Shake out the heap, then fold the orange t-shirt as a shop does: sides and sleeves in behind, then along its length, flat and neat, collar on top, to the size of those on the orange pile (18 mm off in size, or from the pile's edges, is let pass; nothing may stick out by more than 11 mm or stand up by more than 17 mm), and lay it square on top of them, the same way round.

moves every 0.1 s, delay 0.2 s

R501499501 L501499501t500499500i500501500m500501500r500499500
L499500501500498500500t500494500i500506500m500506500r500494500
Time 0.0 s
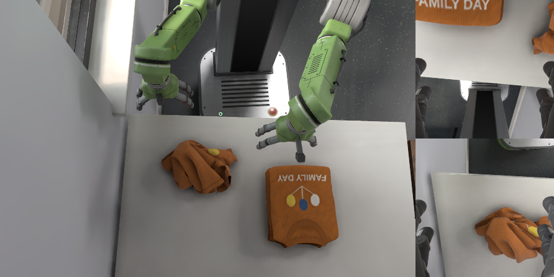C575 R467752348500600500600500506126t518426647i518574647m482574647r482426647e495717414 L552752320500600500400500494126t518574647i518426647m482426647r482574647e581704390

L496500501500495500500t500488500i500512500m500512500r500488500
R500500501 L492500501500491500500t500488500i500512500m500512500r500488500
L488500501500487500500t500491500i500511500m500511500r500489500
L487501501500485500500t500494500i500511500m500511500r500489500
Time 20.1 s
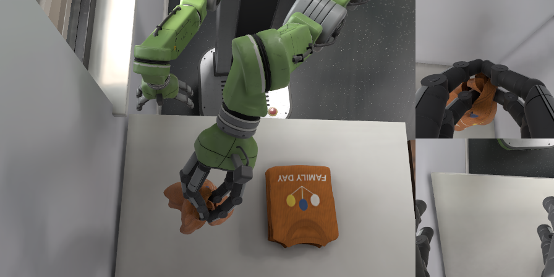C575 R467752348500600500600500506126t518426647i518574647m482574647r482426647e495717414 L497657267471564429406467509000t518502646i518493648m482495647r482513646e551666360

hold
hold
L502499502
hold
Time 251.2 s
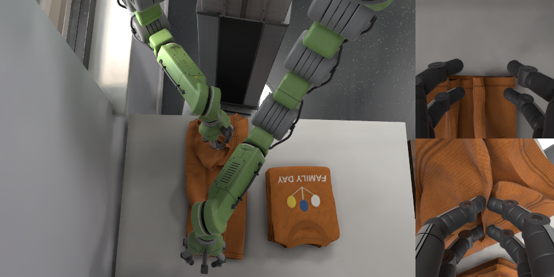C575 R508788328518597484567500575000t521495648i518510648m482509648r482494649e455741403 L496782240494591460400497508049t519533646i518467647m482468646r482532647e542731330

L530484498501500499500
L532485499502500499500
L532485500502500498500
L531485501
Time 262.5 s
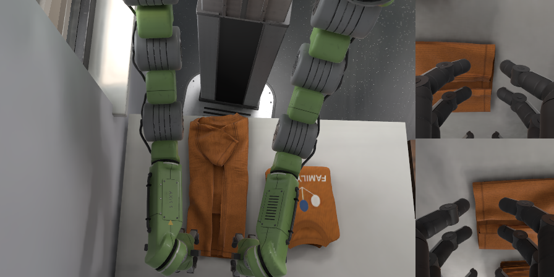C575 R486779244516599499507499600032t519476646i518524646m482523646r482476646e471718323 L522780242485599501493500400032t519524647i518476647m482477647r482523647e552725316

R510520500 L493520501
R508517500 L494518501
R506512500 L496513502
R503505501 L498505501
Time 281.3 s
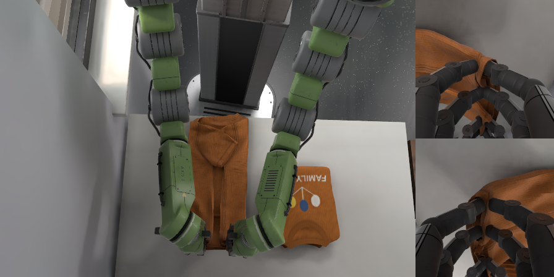C575 R491775253512598486505513599000t519495646i518511646m482507648r482491648e474727336 L518775251480597488495487401000t519502646i518486646m482494648r482504648e554733329

R500484514496499501500 L500484514496500501500
R500485514496500501500 L500485515496500501500
R500486515496500501500 L500486516496500501500
R501486516496500502500 L501486516496500502500
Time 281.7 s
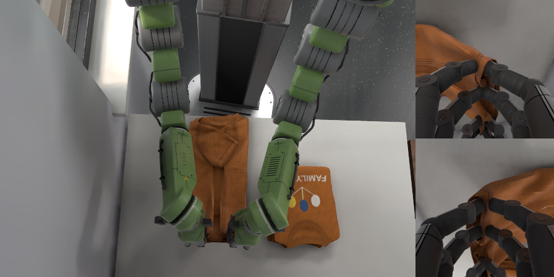C575 R491768258511597480504519598000t519495646i518511646m482507648r482491648e474730342 L518768256479596482496480402000t519502646i518486646m482494648r482504648e555735335

R501487517496500502500 L501487517496500502500
R501488517497499501500 L501487517497499501500
R500490514497499501500 L500490515497499501500
R500492510 L500493511
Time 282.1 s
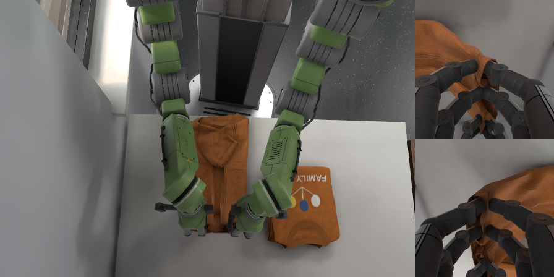C575 R491763264509596474503526597000t519495646i518511646m482506648r482490648e474732350 L519763263477594476497474403000t519502646i518486646m482494648r482504648e557737342

R500496506 L500497507
hold
R500500501500500500500
hold
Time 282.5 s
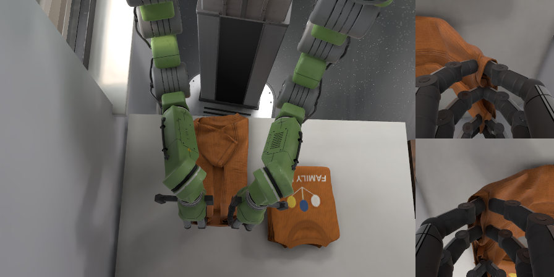C575 R491760267509596472502528596000t519495646i518511646m482506648r482490648e474732354 L519760267476594474498472404000t519502646i518486646m482494648r482504648e558738347

L500499501
hold
hold
hold
hold
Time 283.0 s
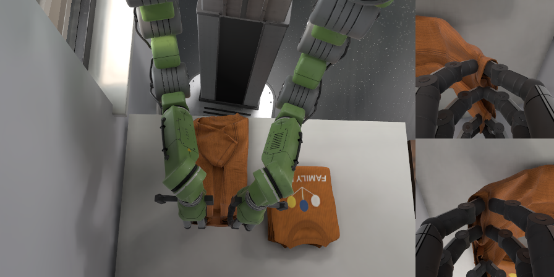C575 R491760267509596472502528596000t519495646i518511646m482506648r482490648e473733354 L519760266476594474498473404000t519502646i518486646m482494648r482504648e558738347

hold
L500499501499500500500
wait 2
L500500501
hold
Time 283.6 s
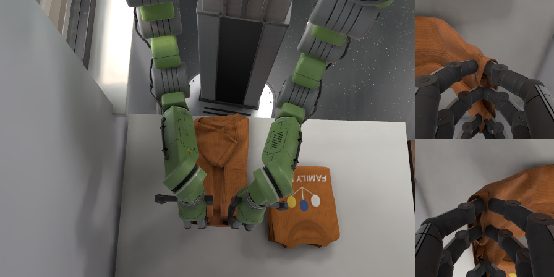C575 R491760267509596472502528596000t519495646i518511646m482506648r482490648e473733354 L519760266476593473497472404000t519502646i518486646m482494648r482504648e558738347

hold
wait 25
B494499500
B482498500
B467497500
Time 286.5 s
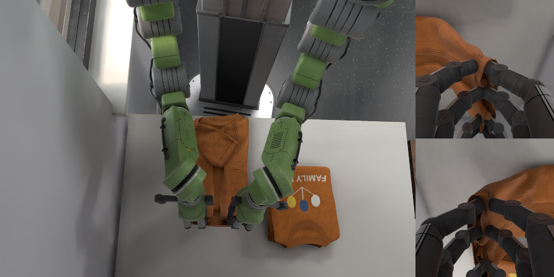C575 R491760267509596472502528596000t519495646i518511646m482506648r482490648e473733354 L519760266476593473498472404000t519502646i518486646m482494648r482504648e558738347

B454496500
B444495500
B438494500
B436494500
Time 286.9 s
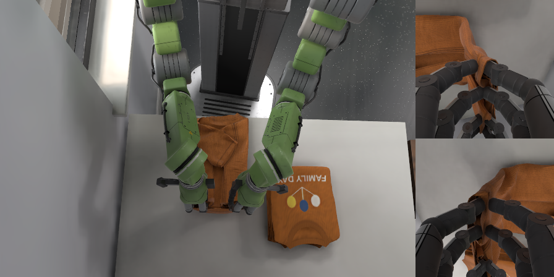C575 R492761281509596473503527596000t519495646i518511646m482506648r482490648e474733366 L519761280476593474497472404000t519502646i518486646m482494648r482504648e559738359

B438494500
B443494500
R500501497 B452495500
B463497500
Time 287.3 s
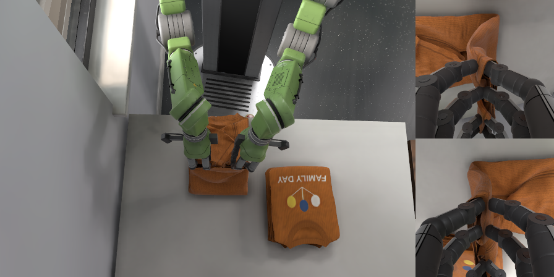C575 R494760309509596472502528596000t519495646i518511646m482506648r482490648e476733391 L521760308476593473497472404000t519502646i518486646m482494648r482504648e560738384

B477498500
B490499500
hold
hold
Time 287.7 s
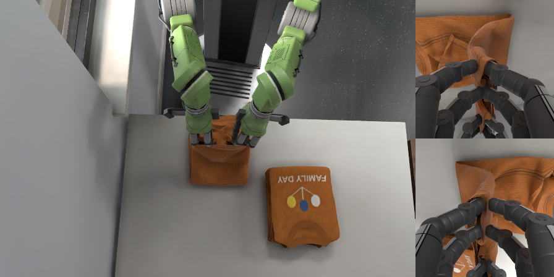C575 R495759323509596472502528596000t519495646i518511646m482506648r482490648e477732407 L522760322476593473498471404000t519502646i518486646m482494648r482504648e561738401

hold
hold
hold
hold
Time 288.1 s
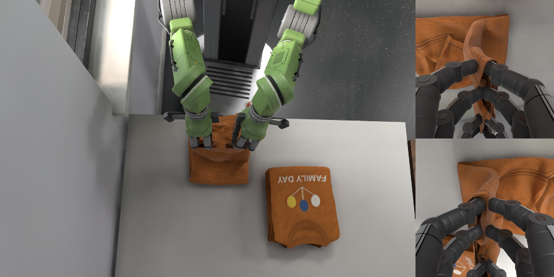C575 R494761320509596473503527596000t519495646i518511646m482506648r482490648e477732408 L522761320476594474498472404000t519502646i518486646m482494648r482504648e561738401

hold
hold
hold
hold
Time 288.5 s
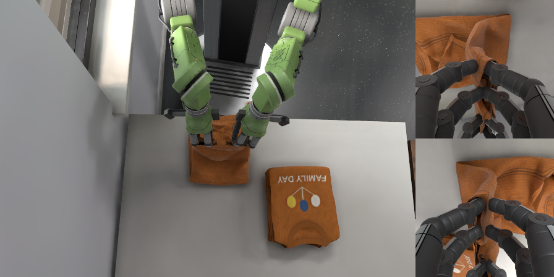C575 R495760322509596472502528596000t519495646i518511646m482506648r482490648e477733408 L522760321476593473498472404000t519502646i518486646m482494648r482504648e561738401

hold
hold
R500495499 L500495499
R500491494499499500500 L500491495499499500500
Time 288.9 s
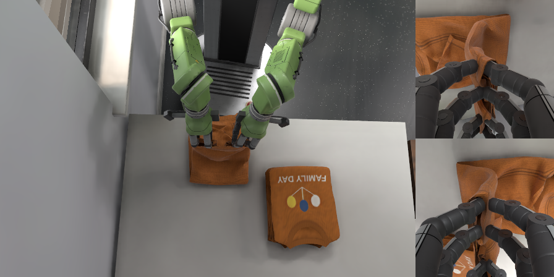C575 R495760321509596472502528596000t519495646i518511646m482506648r482490648e477732408 L522760321476593473498472404000t519502646i518486646m482494648r482504648e561738401

R500487489498499500500 L500487490498499500500
R500485486497499500500 L500484487498499500500
R500484484497499500500 L500483485498499500500
R500484483497499501500 L500484485497499500500
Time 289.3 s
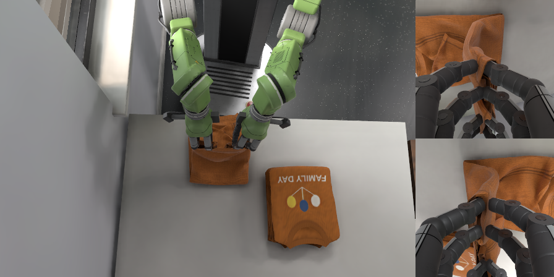C575 R495757318509595471502529596000t519495646i518511646m482506648r482490648e477731406 L522757318477593471498470405000t519502646i518486646m482494648r482504648e561737399

R500485483497499501500 L500485484497499500500
R500487483497499500500 L499487484497499500500
R499488482 L499488483498499500500
R499490481498499500500 L499489482498499500500
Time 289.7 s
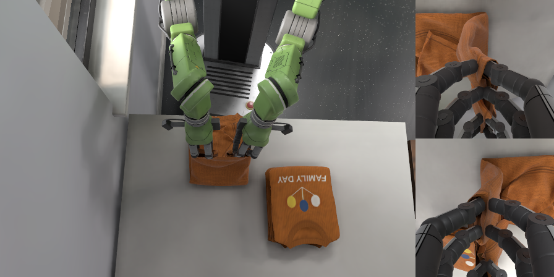C575 R495751311509594467500533595000t519495646i518511646m482506648r482490648e478728399 L522751311477592468500467406000t519502646i518486646m482494648r482504648e559734393

R499491480497499500500 L499490480498499500500
R499491479 L499491480498499500500
R499492479498499500500 L499493480498499500500
R499493479498499500500 L499494480498499500500
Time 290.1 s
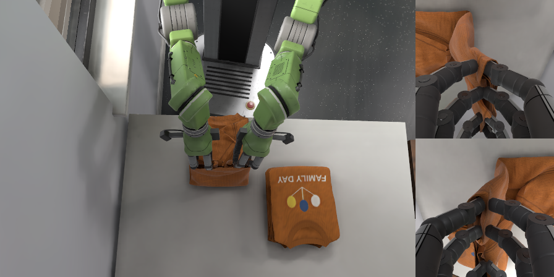C575 R495747302509593465499535594000t519495646i518511646m482506648r482490648e478724393 L522747302478591466501465406000t519502646i518486646m482494648r482504648e557731387

R499496480 L499496481498499500500
R499499481498500500500 L500499481498499500500
R499504482499499500500 L500504483499499500500
R499509483499499500500 L499508484
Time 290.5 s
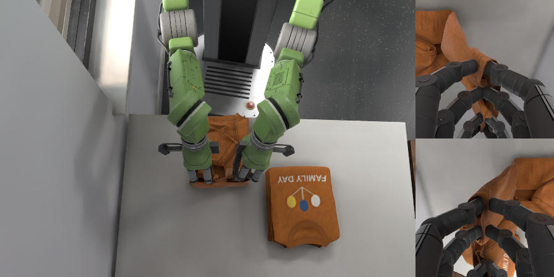C575 R494745293510593464498537593000t519495646i518511646m482506648r482490648e479720386 L521745294478591463502463407000t519502646i518486646m482494648r482504648e556728380

R499513484 L499513484500499500500
R499516485499499500500 L500516485
R500514488 L500514489499499500500
R500511492 L500511493
